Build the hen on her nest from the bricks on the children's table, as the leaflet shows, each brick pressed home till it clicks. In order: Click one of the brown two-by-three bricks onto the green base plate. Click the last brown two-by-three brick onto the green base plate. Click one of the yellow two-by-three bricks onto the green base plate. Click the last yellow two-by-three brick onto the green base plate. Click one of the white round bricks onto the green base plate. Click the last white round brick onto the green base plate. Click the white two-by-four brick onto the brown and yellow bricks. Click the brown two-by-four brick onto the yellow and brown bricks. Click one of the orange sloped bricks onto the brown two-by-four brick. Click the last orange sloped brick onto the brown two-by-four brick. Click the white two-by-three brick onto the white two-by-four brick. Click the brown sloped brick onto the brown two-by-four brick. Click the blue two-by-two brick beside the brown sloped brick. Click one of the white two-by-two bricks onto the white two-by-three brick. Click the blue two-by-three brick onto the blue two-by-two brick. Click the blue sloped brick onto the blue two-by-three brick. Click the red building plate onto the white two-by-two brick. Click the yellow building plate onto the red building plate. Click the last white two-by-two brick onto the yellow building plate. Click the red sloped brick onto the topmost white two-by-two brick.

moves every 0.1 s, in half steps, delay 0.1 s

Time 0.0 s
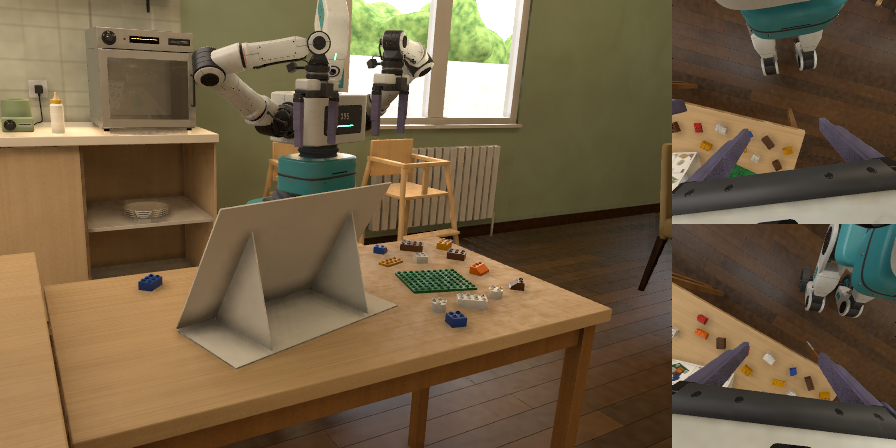C515 R487551648500600500562500578128e414502647 L540546688500600500562500578128e569490757

hold
R499500484498506499500 L509500494498502496500
R494498462495514494500 L521500483495506494500
R488498429491524489500 L540502467489512488500
R482498395486534485500 L562504453482516480500
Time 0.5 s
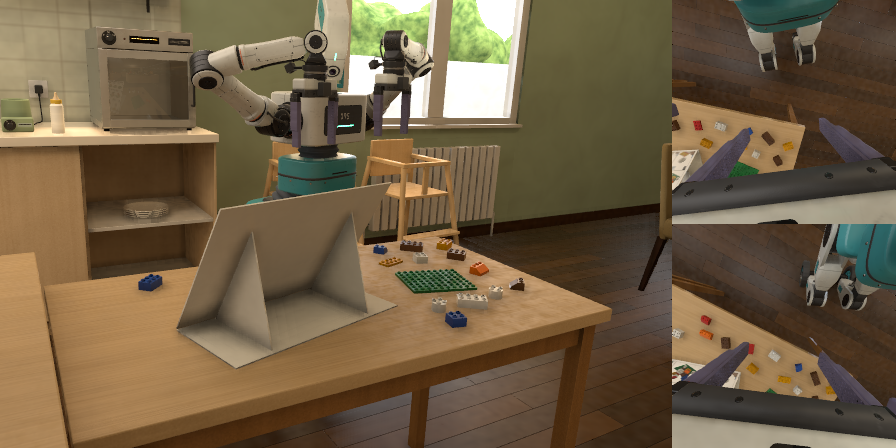C515 R486551639504600496570500571128e411507646 L545546684505600495566500575128e569491756

R480496377481540485500 L574504442475520476500
R479494372477542487500 L580502436474522475500e515502513
R476494369476542489500 L581500435473522476500e519504515
R474496368475542490500 L581500432470522477500e526512518
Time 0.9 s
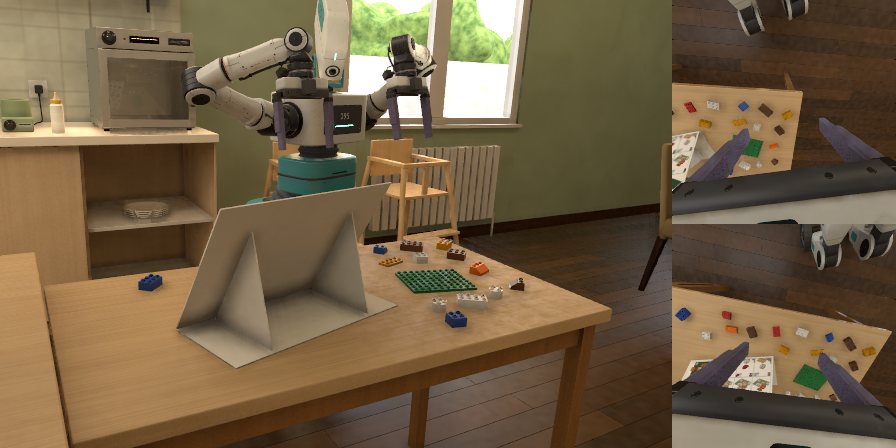C515 R481550611512597479589499546128e407516643 L563546671521594475577500563128e572492759

R474494368472544491500 L580502434470522477500e532518520
R473492370471544492500 L580498434469522478500e534520521
R472492369472544495500 L576498436468522480500
R470492370472542498500 L571498440468522483500
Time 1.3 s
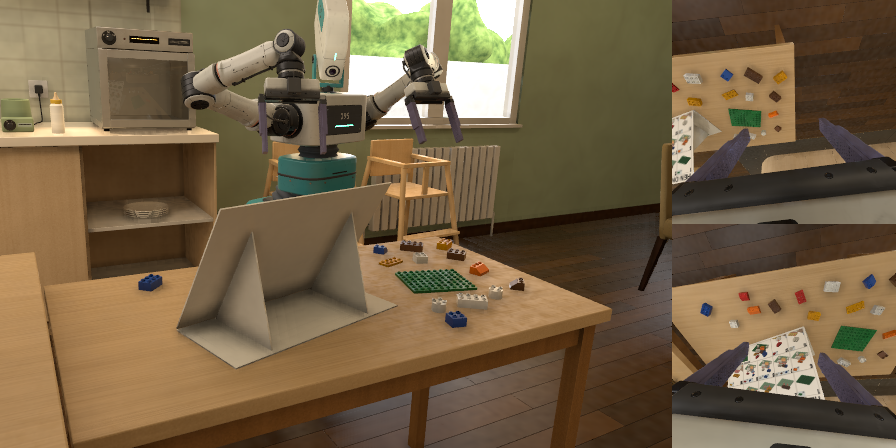C515 R475549582506590458599500514128e409516643 L581546656529581450587500549128e580497762

R474492383474538499500 L561498447472518488500
R477492399477534501500 L548498458477514491500
R482494424482524502500 L534498468483510493500
R488496450487516501500 L522498479489508495500
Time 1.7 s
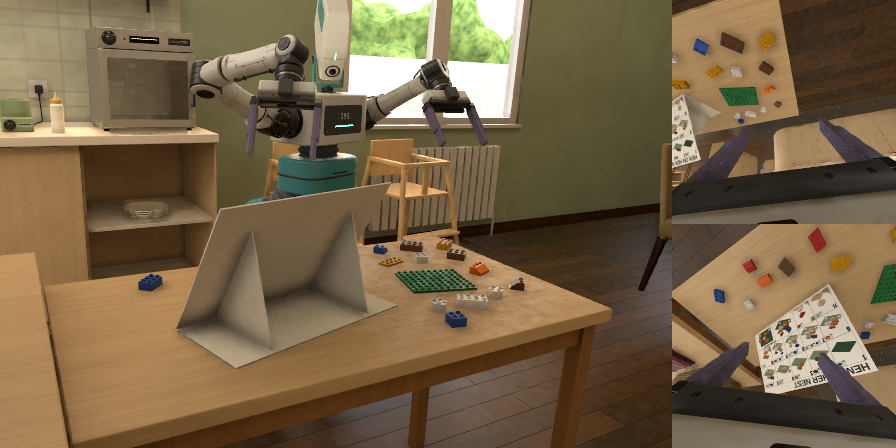C515 R470547560494583444599501489128e415509642 L592546646528569433592500539128e586503765

R494496474493508500500e511500495 L512498489
R500496490
R499500497 L498500499498500499500
hold
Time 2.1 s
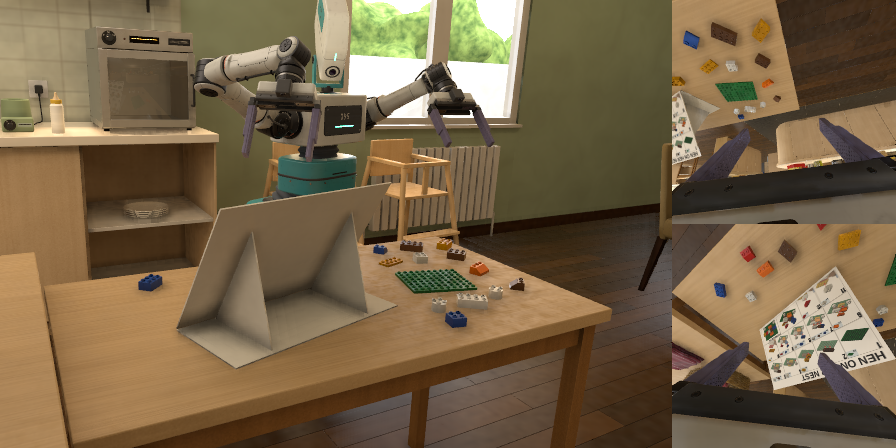C515 R469547557492581442599500486128e417508641 L593546645527567431593500537128e587504765

hold
R500494500e500494500 L500494500e499490502
R500480500e500480500 L500480500e499476502
R500464500e500464500 L500464500e500464500
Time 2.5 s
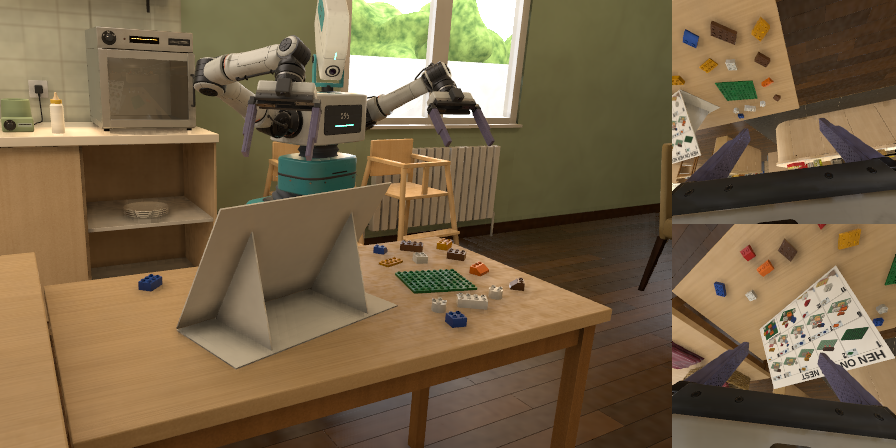C515 R469545557492581442599500486128e417507641 L593544645528567431593500537128e586502766

R502454501e502456501 L500456500e500458500
R500456500e502456501 L500456500e500458500
R500464500500502500500e500462500 L500464500e502460501
R500478500e498476499 L500478500e502472501
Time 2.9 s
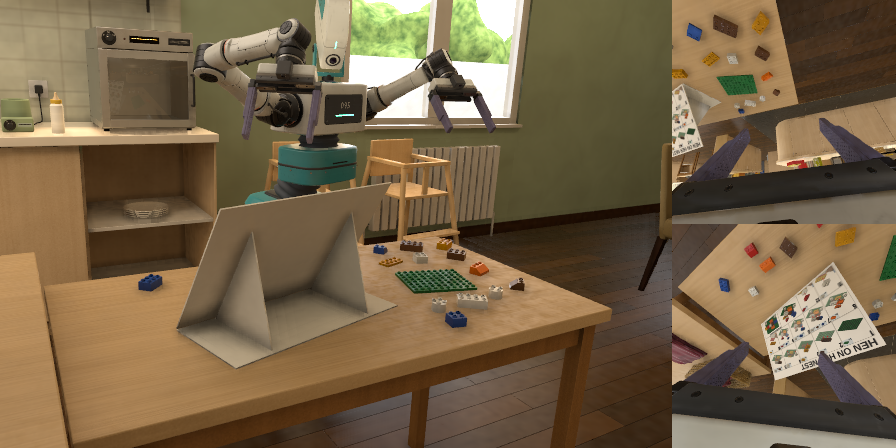C515 R469535557491581442599500485128e417497641 L593534645528567431593500537128e586492765

hold
L500502500
hold
hold
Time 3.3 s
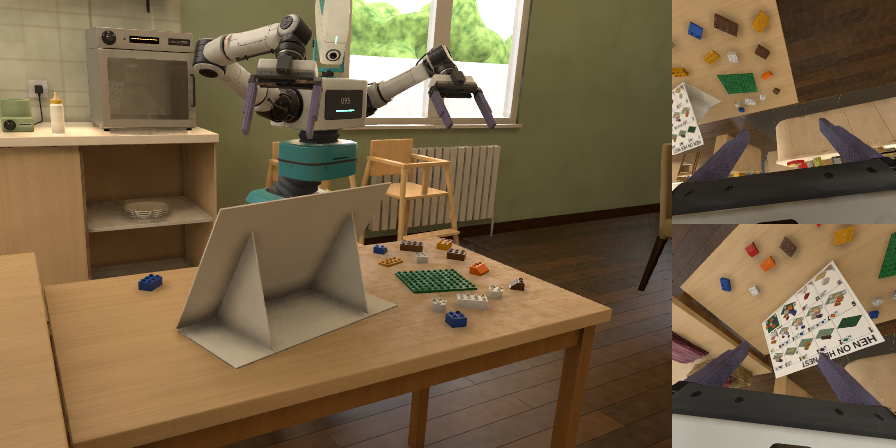C515 R469535557491581442599500485128e417496641 L593534645528567431593500537128e586491765

hold
hold
R497502501499500497500
R494506501502504494500
R493510500502506489500
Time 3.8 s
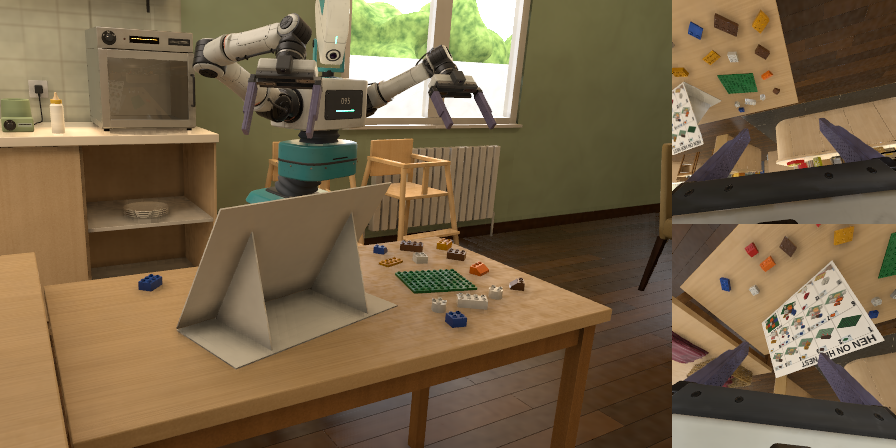C515 R469535557492581442599499485128e416497641 L593533645528567431593500537128e586491765

R492516502505508486500e485512504
R491522503506510480500e482512505
R492524504507514476500e478522504
R494530505509516472500e477530501
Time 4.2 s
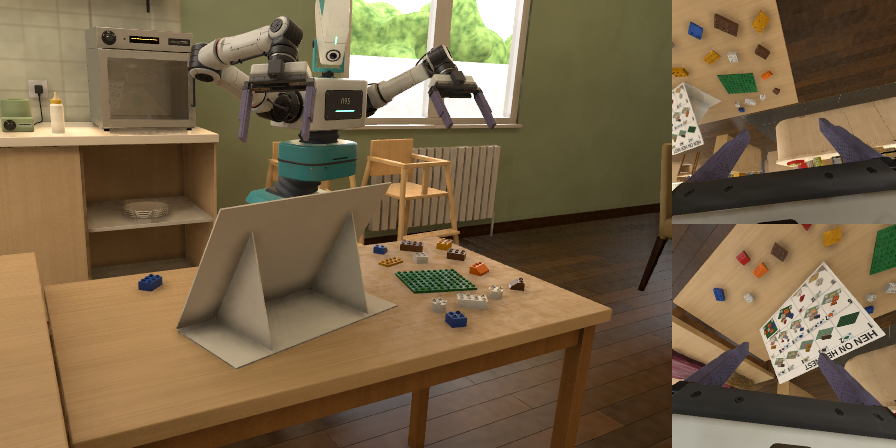C515 R467539557499584446596486477128e412501642 L593533645528567431593500537128e586491765

R500534507512516469500e477534501
R509538508514516466500e478540500
R519542511515518464500e482544498
R530544516517518461500e486548495
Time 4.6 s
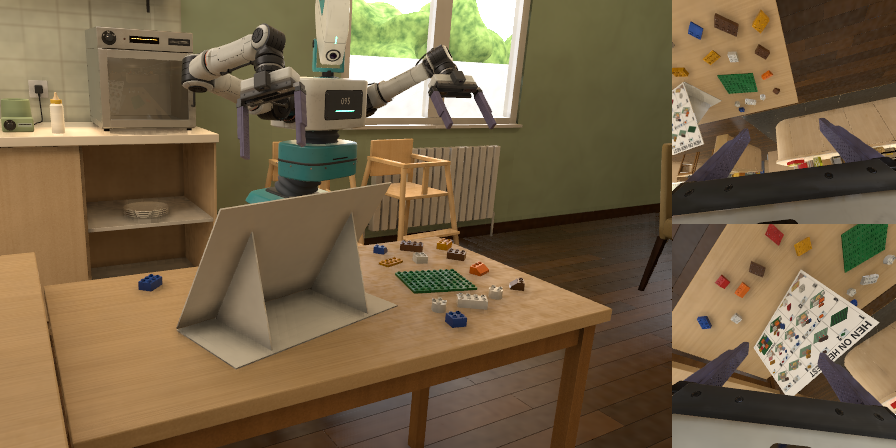C515 R468547559514587453587466463128e407510642 L593533645528567431593500537128e586491766

R547542520520516458500e489556495
R562538523523514455500e496560492
R578534527526514455500e504562488
R595526534529512454500e514564487
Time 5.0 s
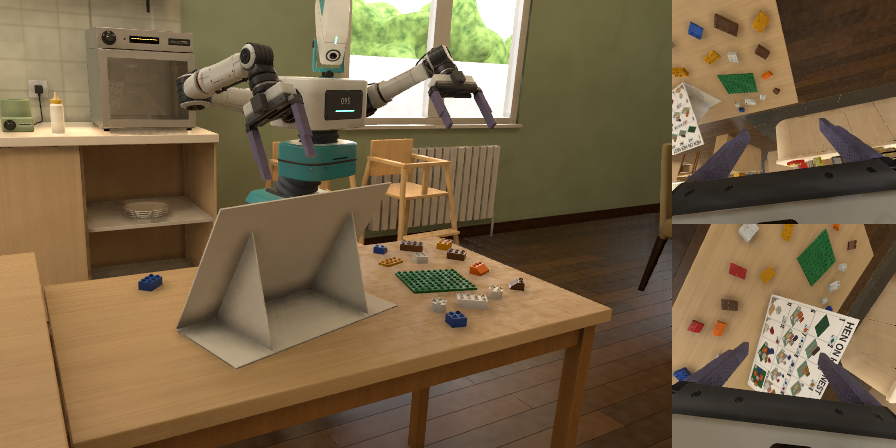C515 R479556564538585465566448446128e406523640 L593533645528567431593500537128e586491765

R613514541530508453500e524560480
R622502548531504456500e535556478
R631488556533500459500e546550476
R635476569534494465500e550536476
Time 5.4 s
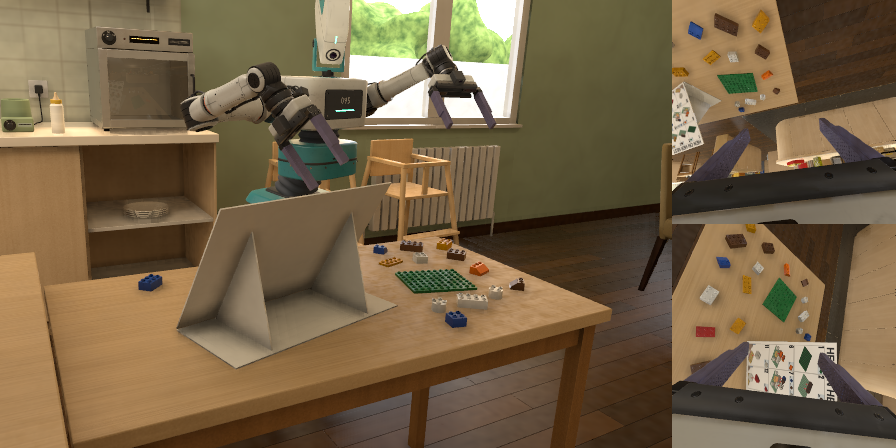C515 R505558574564574482544445429128e414536635 L593534645528567431593500537128e586491765

R629470581531488473500e556524475
R615470594524482483500e558516476
R597476603518476495500e558508479
R573484609510470507500e557496481
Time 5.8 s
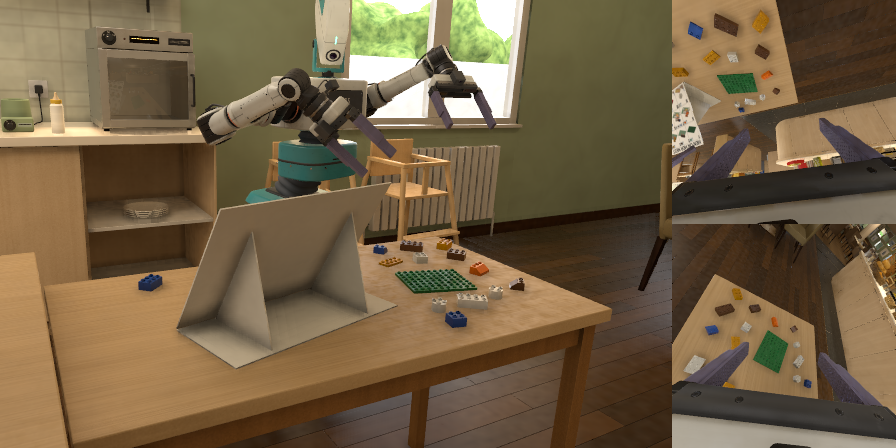C515 R532552593576565504543454422128e427540630 L593533645528567431593500537128e586491765

R549494609501466516500e553486483
R526502603494464523500e549476485
R506508594489462526500e545470487
R490510581485464529500e541464490
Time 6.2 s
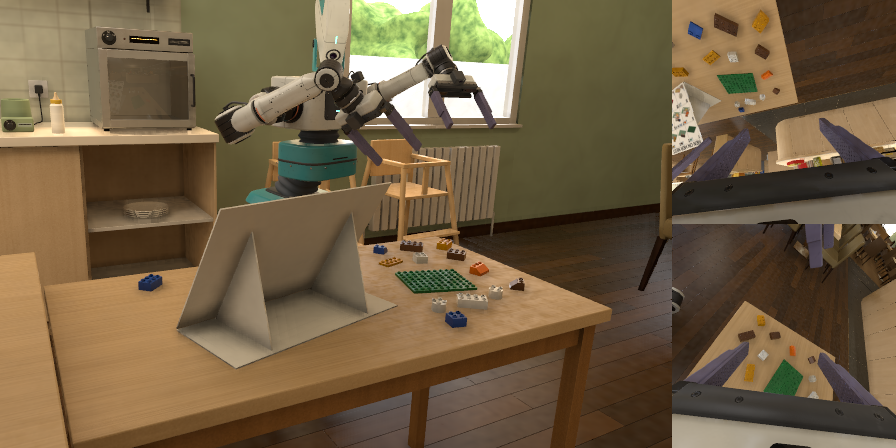C515 R542552617563575522568462437128e438535626 L593533645528567431593500537128e586491765

R478508567483468532500e537460492
R473504554480470532500e536460493
R469502542480474530500e533462498
R465500529480478530500e524460500
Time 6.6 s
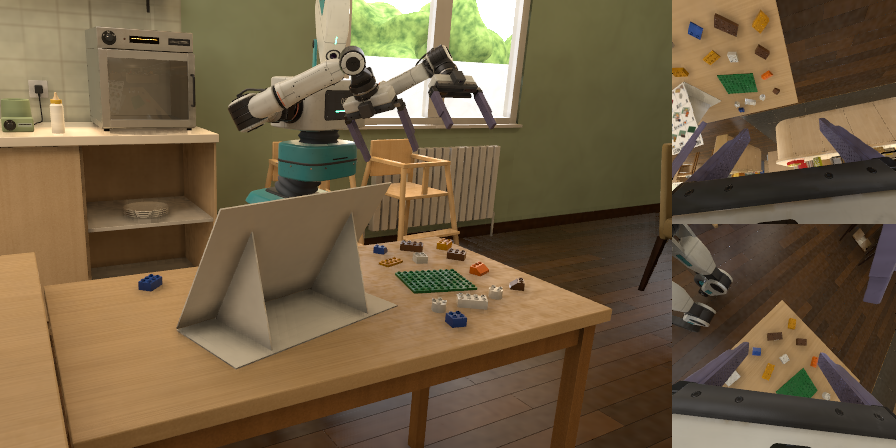C515 R537553631537590523588473461128e446526625 L593533645528567431593500537128e586490765

R462496520481480528500e523460501
R464492514480484525500e522462503
R467492509482488522500e519466504
R471490504484490520500e517470504
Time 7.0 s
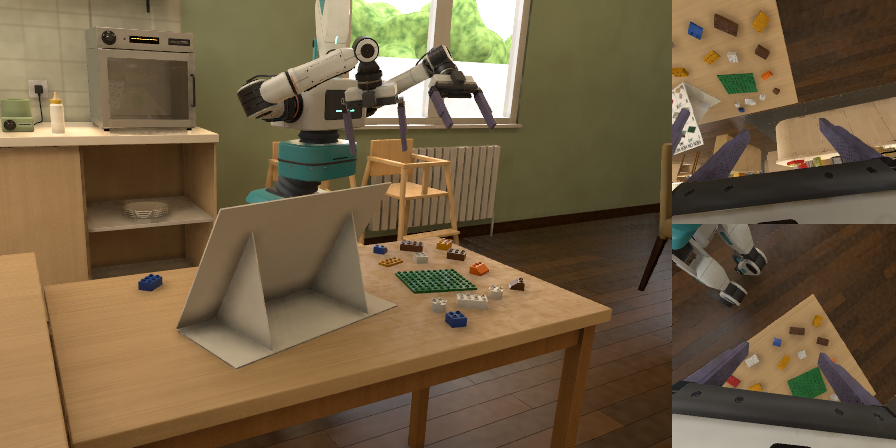C515 R528552635515598511597488477128e451518626 L593533645528567431593500537128e586491765

R473490501486492517500e514470505
R477492501490494515500e509478504
R481492499492496512500e508484503
R487494498494496508500e503488502
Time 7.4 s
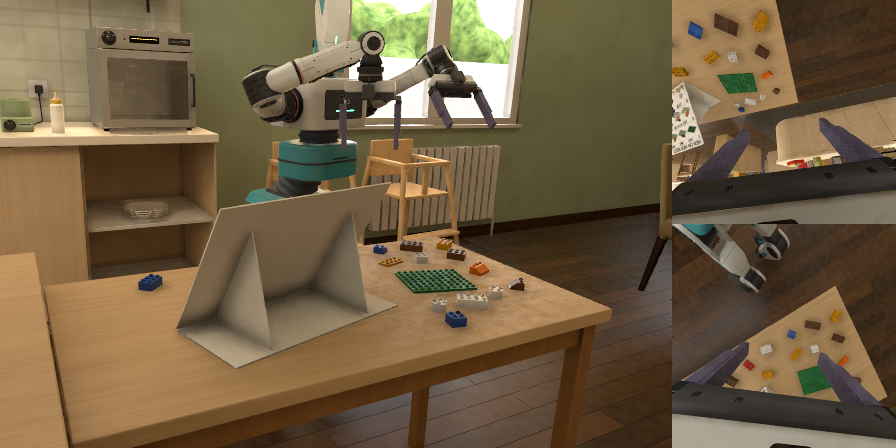C515 R523550636503600502599498483128e453513627 L593533645528567431593500537128e586491765

hold
hold
R499502497500502500460
R487514486498514499460e480498501
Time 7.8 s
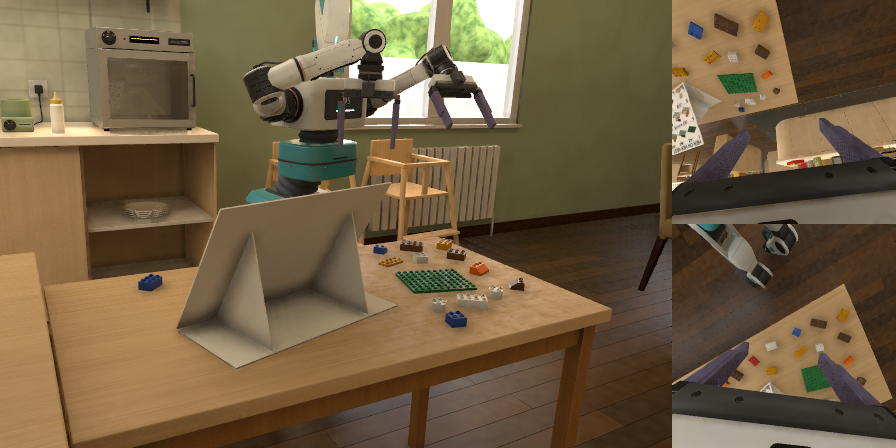C515 R522549635500600500599500484128e453512627 L593533645528567431593500537128e586491765

R472528473498530499460e457496502
R453546455500548500460e434502503
R437564440500564500460e424520504
R432572433500572500468e423536505
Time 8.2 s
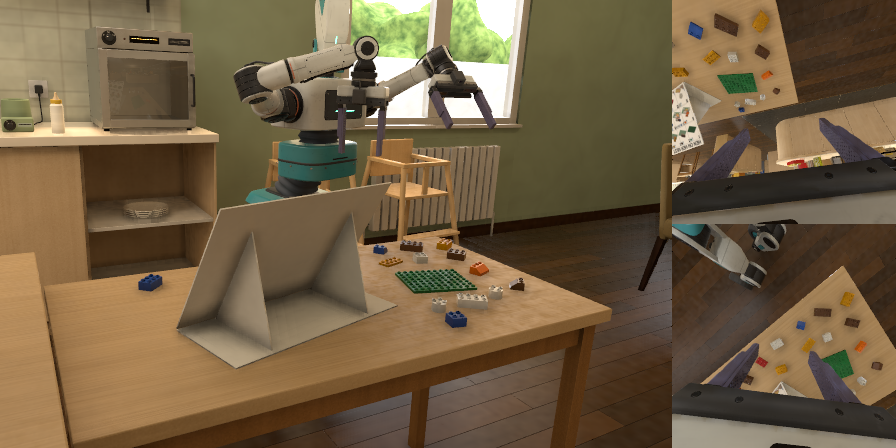C515 R514558628500600500590500457088e440513627 L593533645528567431593500537128e586491766

R430574432500574500500e428540509
R431572431500574500500e435532513
R433572432500572500500
R433572432498572499500
